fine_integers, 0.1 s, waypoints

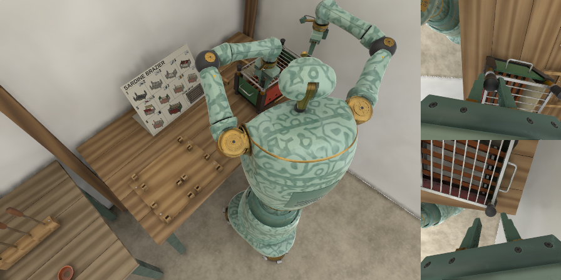R 551 -337 1050, 0 0 -100, 79 -61 0, 40. L 425 -34 1023, 1 1 -100, 92 38 1, 26. Base. Camera -339 407 1912, 51 -11 -85, -27 -96 -4
55072,-33720,105021,-28158,-13895,35,4044,42503,-3376,102251,17435,26125,244,2646,0,0,0

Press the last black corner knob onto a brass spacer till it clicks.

55038,-33628,104969,-28166,-13833,-53,4044,42637,-3945,102283,17394,26073,166,1676,-5,0,-2
